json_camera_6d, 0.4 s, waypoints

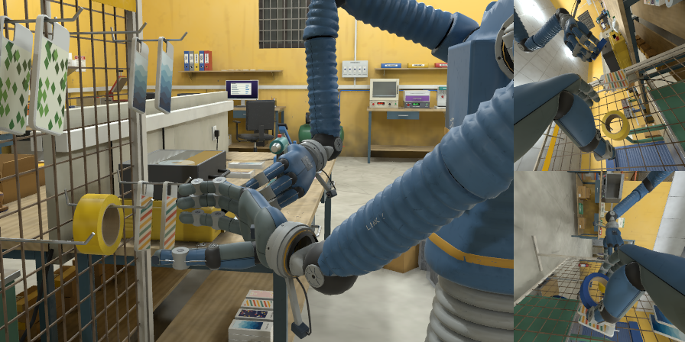R -25 94 1378, -86 50 -11, 12 -1 -99, 101, tips 27 13 198, 37 141 199, 7 140 199, -22 133 194. L -140 112 1060, -99 1 16, -15 41 -90, 133, tips 26 5 198, 37 -154 200, 7 -154 200, -22 -155 194. Camera 503, -1 -99 -16
{"right": {"position": [-0.025, 0.094, 1.378], "rotation": [0.501, 0.864, 0.049, 0.116, -0.011, -0.993], "gripper": 0.101, "thumb": [0.027, 0.013, 0.198], "index": [0.037, 0.141, 0.199], "middle": [0.007, 0.140, 0.199], "ring": [-0.022, 0.133, 0.194]}, "left": {"position": [-0.140, 0.112, 1.060], "rotation": [0.078, 0.912, 0.403, -0.145, 0.411, -0.900], "gripper": 0.133, "thumb": [0.026, 0.005, 0.198], "index": [0.037, -0.154, 0.200], "middle": [0.007, -0.154, 0.200], "ring": [-0.022, -0.155, 0.194]}}

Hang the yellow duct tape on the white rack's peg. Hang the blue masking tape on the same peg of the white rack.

{"right": {"position": [-0.068, 0.081, 1.221], "rotation": [0.221, 0.972, -0.084, -0.045, -0.076, -0.996], "gripper": 0.087, "thumb": [0.028, 0.045, 0.195], "index": [0.035, 0.120, 0.199], "middle": [0.009, 0.129, 0.198], "ring": [-0.022, 0.133, 0.194]}, "left": {"position": [-0.131, 0.136, 0.900], "rotation": [0.066, 0.905, 0.421, -0.038, 0.423, -0.905], "gripper": 0.133, "thumb": [0.026, 0.005, 0.198], "index": [0.037, -0.154, 0.200], "middle": [0.007, -0.154, 0.200], "ring": [-0.022, -0.155, 0.194]}}
